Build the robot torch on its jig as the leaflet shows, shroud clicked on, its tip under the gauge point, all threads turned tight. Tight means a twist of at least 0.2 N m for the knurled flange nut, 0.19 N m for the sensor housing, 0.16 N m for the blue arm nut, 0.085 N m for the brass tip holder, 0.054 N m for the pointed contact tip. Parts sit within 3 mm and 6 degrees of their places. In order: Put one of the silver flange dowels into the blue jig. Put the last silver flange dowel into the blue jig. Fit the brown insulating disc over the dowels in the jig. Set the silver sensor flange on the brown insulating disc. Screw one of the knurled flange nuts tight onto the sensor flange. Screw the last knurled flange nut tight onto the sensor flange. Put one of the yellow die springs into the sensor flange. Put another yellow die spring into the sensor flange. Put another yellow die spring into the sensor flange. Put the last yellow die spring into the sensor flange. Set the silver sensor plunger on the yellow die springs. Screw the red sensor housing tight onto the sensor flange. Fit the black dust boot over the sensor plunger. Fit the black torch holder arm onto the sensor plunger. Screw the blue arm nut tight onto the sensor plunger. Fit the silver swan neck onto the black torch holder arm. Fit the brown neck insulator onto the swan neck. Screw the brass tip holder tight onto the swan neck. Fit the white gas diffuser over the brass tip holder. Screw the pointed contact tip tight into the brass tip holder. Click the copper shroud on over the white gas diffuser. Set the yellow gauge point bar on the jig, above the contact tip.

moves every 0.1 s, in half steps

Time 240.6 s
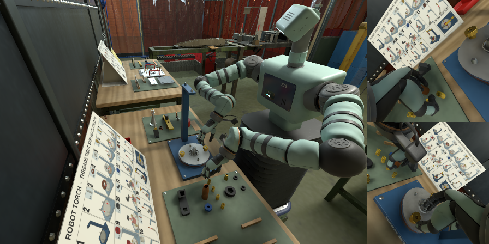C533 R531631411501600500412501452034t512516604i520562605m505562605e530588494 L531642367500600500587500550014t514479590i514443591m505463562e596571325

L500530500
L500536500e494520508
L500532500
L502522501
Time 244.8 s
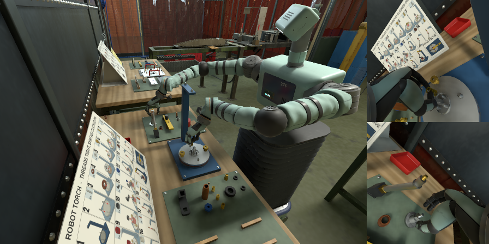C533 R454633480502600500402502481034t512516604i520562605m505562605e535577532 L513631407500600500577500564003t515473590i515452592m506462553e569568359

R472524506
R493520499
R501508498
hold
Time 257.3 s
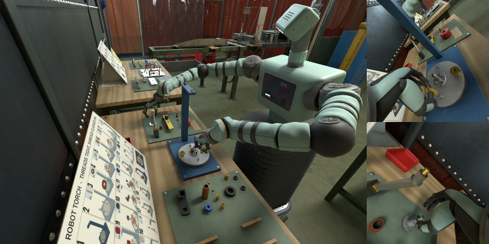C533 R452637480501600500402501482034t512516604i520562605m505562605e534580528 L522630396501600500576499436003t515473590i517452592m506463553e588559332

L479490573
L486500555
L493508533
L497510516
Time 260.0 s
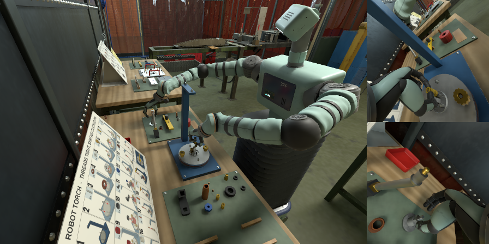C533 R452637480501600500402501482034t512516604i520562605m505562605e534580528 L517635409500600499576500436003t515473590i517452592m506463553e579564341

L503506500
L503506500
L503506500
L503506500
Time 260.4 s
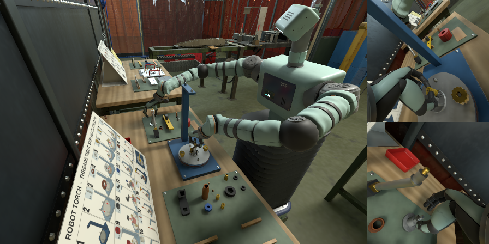C533 R452637480501600500402501482034t512516604i520562605m505562605e534580528 L517637409499600499576500436003t516473590i517452592m506463553e579566341

L503506500
L503506500
L503506500
L503506500
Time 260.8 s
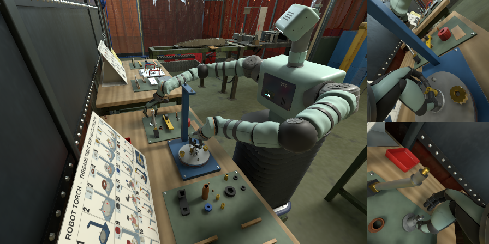C533 R452637480501600500402501482034t512516604i520562605m505562605e534580528 L517639409499600499576500436003t516473590i517452592m506463553e579567342

L503506500
L503506500e495500506
L504506498e495500506
L504506498e496506505
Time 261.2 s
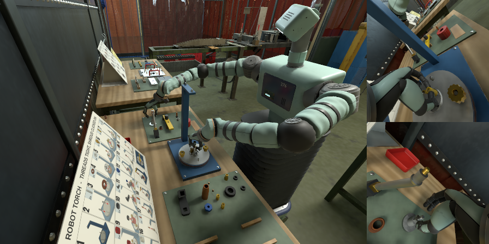C533 R452637480501600500402501482034t512516604i520562605m505562605e534580528 L517641409499600499576500435003t516473590i517453592m506463553e579568342

Re497494495 L503506500e496510505
L503504500
hold
hold
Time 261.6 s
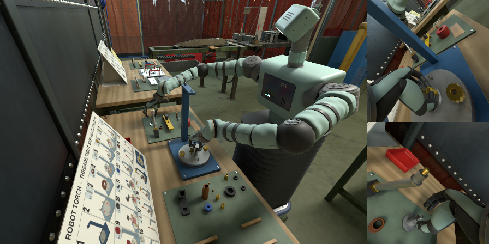C533 R452637480501600500402501482034t512516604i520562605m505562605e533579529 L517642409499600499576500436003t516473591i517453592m506462552e578569342

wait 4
Lt500496498i500504498
Lt500500499i500501500
L504498498t500501500i500499500
L504494498t500502500i500498500
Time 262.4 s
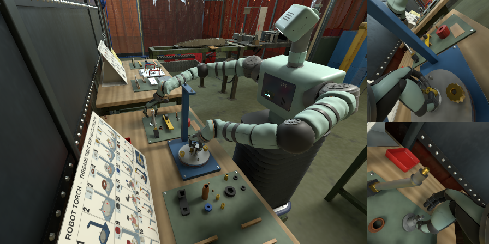C533 R452637480501600500402501482034t512516604i520562605m505562605e533579528 L517642409499600499576500436004t516474590i517452592m506462552e578569342

L503482500t500502500i500497499
L504466498t500503500i500497499
L506456489500492500500t499506501i499492500m500501503
L511456480500484500500t498504500i498493500m500501506
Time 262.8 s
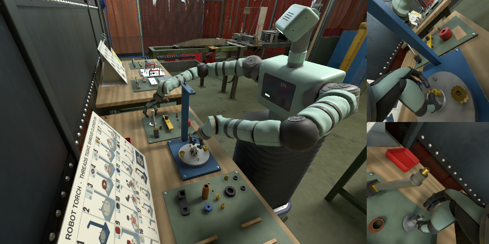C533 R452637480501600500402501482034t512516604i520562605m505562605e533579529 L517636408499600499578500438010t516478591i517448591m506463554e579564341

L514468470500476500500t499502500m500501506
L516480461500468500500m500500505
L517486457500464500500t499499500i499499500m500500504
L517488457500464500500
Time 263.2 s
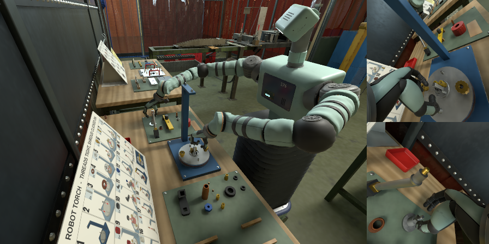C533 R452637480501600500402501482034t512516604i520562605m505562605e533579529 L520631400499600499590500457014t515480591i515442591m506464560e584562335

L519490458500464500500
L519492458500464500500
L517494457500466500500
L519496458500466500500
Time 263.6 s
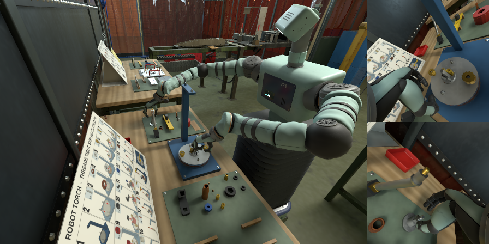C533 R452637480501600500402501482034t512516604i520562605m505562605e533579529 L523630390500600499599500483014t514479591i514442591m506464562e589561330

L519496458500464500500
L517498457500464500500
L517498457500464500500e512496492
L517498457500464500500e509492492
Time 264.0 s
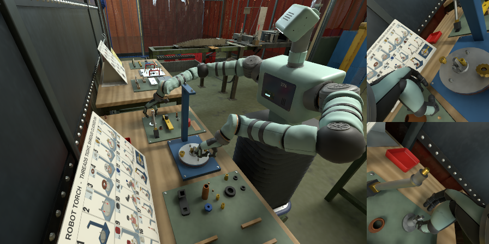C533 R452637480501600500402501482034t512516604i520562605m505562605e533579528 L527630381500600499599501511014t514479591i514442591m506464562e593561327

L519498458500464500500
L517498457500464500500
R503494500 L516496459498466499500
L519498458498466499500
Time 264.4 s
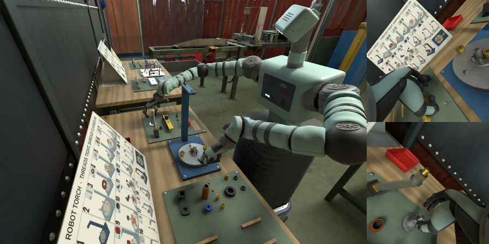C533 R452637480501600500402501482034t512516604i520562605m505562605e533579529 L530630371500600500593500538014t514479591i514442591m506464562e596560325

L517502457500464500500
L516508459500464500500
L516514459500464500500
L516518459500464500500
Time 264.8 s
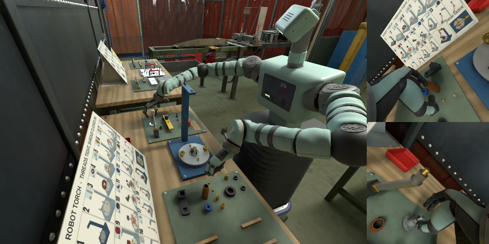C533 R452637480501600500402501482034t512516604i520562605m505562605e533579529 L534632362500600500579500562014t514479591i514442591m506464562e598560324

L519522458500464500500
L517524460499466502500
L515524463499468502500
L514522467500472500500
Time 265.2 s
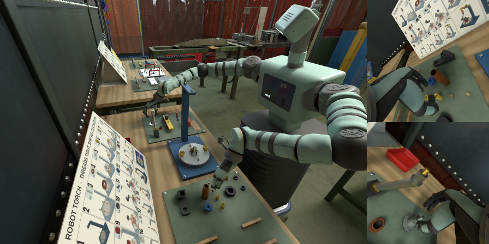C533 R452637480501600500402501482034t512516604i520562605m505562605e533579529 L537638353499600500560500580014t514479591i514442591m506464562e599563323

L511514478500480500500
L507508485498486499500
L505504494e493498505
L504500498
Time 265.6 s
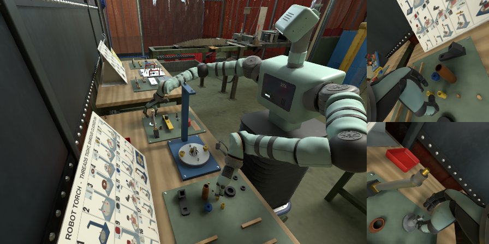C533 R452637480501600500402501482034t512516604i520562605m505562605e533579529 L538641349500600500550500586014t514479591i514442591m506464562e599564323

hold
hold
hold
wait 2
L500496503
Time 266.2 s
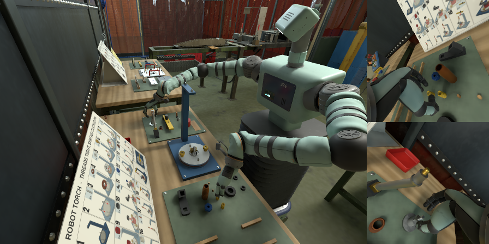C533 R452637480501600500402501482034t512516604i520562605m505562605e533579529 L538641349500600500550500586014t514479591i514442591m506464562e599563323

hold
hold
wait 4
L501508498
L501520498
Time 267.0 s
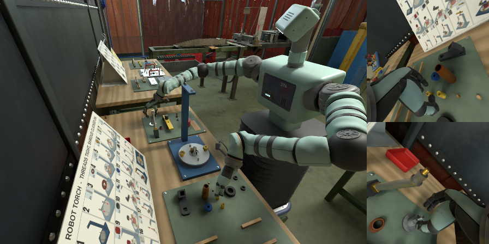C533 R452637480501600500402501482034t512516604i520562605m505562605e533579529 L538641349500600500550500586014t514479591i514442591m506464562e598564323

L500530500502498501500
L500536500
L500532500500500500500
L503524500
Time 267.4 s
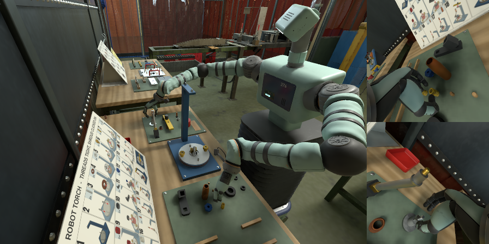C533 R452637480501600500402501482034t512516604i520562605m505562605e533579529 L538649349500600501550500587014t514479591i514442591m506464562e597569325

L503510500
hold
hold
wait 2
Lt501495500i501505500
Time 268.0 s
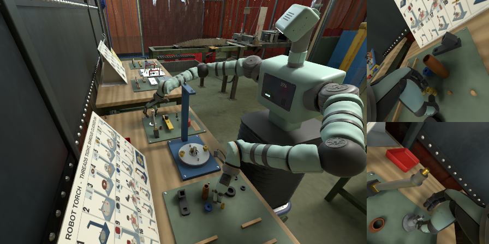C533 R452637480501600500402501482034t512516604i520562605m505562605e533579529 L538651349500600500550500587013t514479591i514442591m506464562e597570325

hold
hold
Li500505500
Lt500499500i500505500
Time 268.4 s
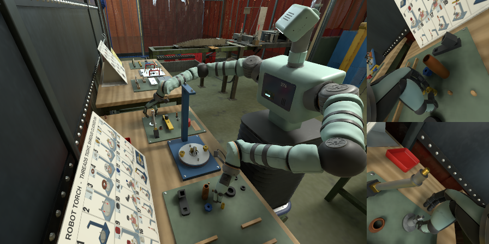C533 R452637480501600500402501482034t512516604i520562605m505562605e533579529 L538651349500600500550500587005t515474591i515449592m506464562e597570325

Lt500499500i500505500
Lt500498500i501505500
Lt500500499i500501499
Lt500497498i500503498m500500499
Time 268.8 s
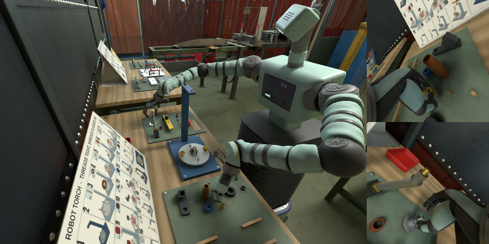C533 R452637480501600500402501482034t512516604i520562605m505562605e533579529 L538651349500600500550500587004t515474591i515451592m506464562e597570325

Lt501495497i501505497m500500497
L503496500t501494497i501505497
L503492500t501493497i501507497m500500497
L502484501m500500497
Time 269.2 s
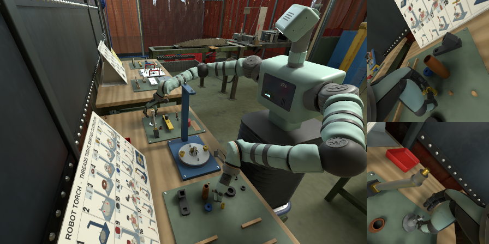C533 R452637480501600500402501482034t512516604i520562605m505562605e533579529 L538651349500600500550500587002t515473590i515452591m506464559e597570325

L502476501
L502464504m500500497
L498450512i501507496
L493436528500502500500t500493497m500500497
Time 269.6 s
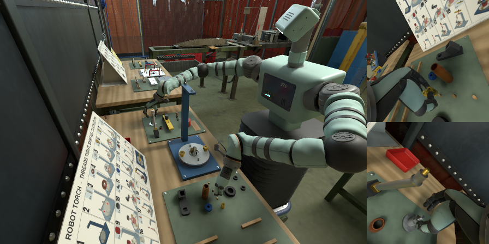C533 R452637480501600500402501482034t512516604i520562605m505562605e533579529 L537643351500600500550500587002t515473590i515452592m506464556e597566324

L485422547500506500500
L480424566500508500500e462456531
L475434581500508500500t501492497i502508496m500499499
L474454592500508500500t501493498i501507497
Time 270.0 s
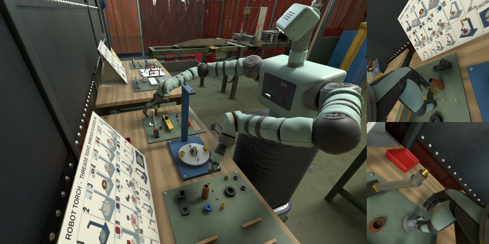C533 R452637480501600500402501482034t512516604i520562605m505562605e533578528 L532627367499600500555500584002t514473590i516452592m506463553e590556330

L470476600500508500500t501496499i501504498
L468490603501508498500i500505497
L468500603500510500500t501495498
L471506598500510500500t501494497i501506497
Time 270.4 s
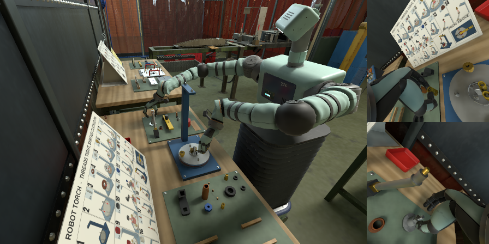C533 R452637480501600500402501482034t512516604i520562605m505562605e533578528 L524626390500600500561500580003t515473591i515453592m506463553e576556346

L475512588502508501500t501493497i502507497
L481518567502506501500t501492497i502508496
L490520541502504501500
L495516519
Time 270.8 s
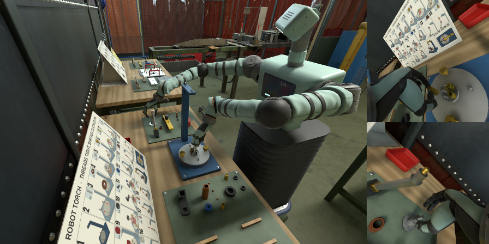C533 R452637480501600500402501482034t512516604i520562605m505562605e533578528 L520630403501600500564500577003t515473591i517453592m506463553e569560359

L501506506502502501500t501492496
hold
hold
hold
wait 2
